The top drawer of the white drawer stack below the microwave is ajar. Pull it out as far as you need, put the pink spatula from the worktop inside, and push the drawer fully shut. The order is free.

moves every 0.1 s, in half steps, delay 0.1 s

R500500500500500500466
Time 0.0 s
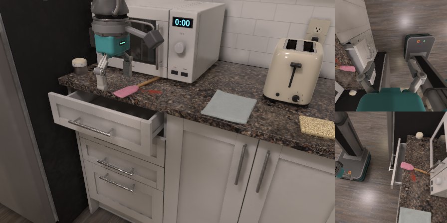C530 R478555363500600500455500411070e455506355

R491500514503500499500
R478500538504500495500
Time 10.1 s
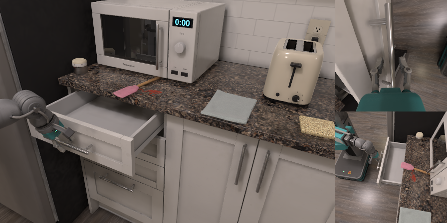C530 R422630414526591531459539418035e393585381

R500442500e496456494
R500442500e496456494
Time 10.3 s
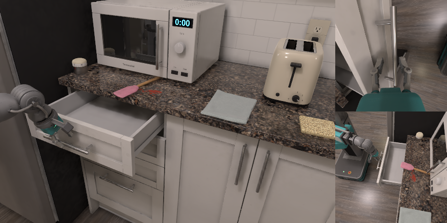C530 R422626414527591531459540418035e393580380

R500442500499500502500e497456496
R500446500e499456497
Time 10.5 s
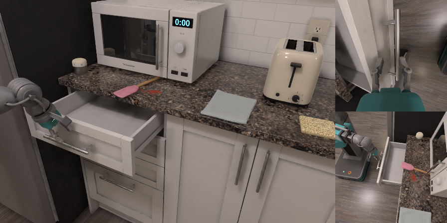C530 R422621414527591532459541418035e392575380

R500444500e498456499
R500446500e500456500
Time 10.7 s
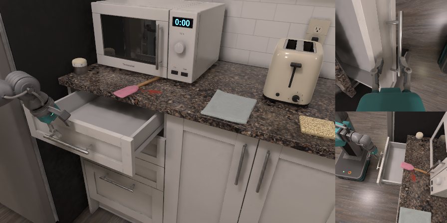C530 R422616414527591532459541418035e392570380

R500446500e500456500
R500444500e498456499
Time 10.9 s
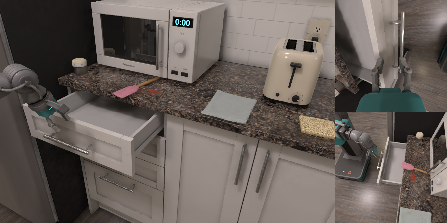C530 R422609414527591532459541418035e392565380

R500444500e498456499
R500444500e498456499
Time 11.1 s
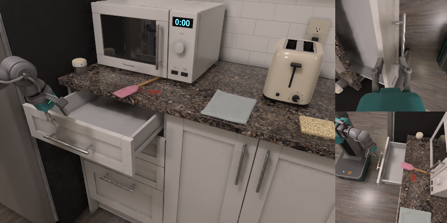C530 R422606414527591532459541418035e392560380

R500448500e500456500
R500456500e503456504
